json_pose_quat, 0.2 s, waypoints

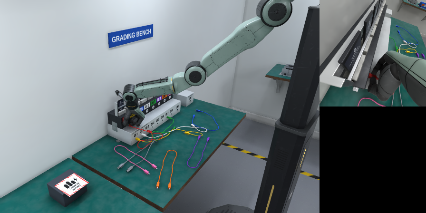R 665 286 97, 27 32 -91, -5 -94 -35, 0, tips 21 42 128, 24 67 132, 8 54 76, -14 52 68. Base. Camera -300 1133 860, 58 -68 -45, -75 -66 2
{"arm": {"position": [0.665, 0.286, 0.097], "rotation": [0.170, -0.976, 0.049, -0.129], "gripper": 0.000, "thumb": [0.021, 0.042, 0.128], "index": [0.024, 0.067, 0.132], "middle": [0.008, 0.054, 0.076], "ring": [-0.014, 0.052, 0.068]}, "base": [0.000, 0.000, 0.000]}

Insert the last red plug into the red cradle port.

{"arm": {"position": [0.672, 0.288, 0.097], "rotation": [0.172, -0.975, 0.049, -0.130], "thumb": [0.027, 0.071, 0.109], "index": [0.032, 0.039, 0.109], "ring": [-0.013, 0.051, 0.068]}}
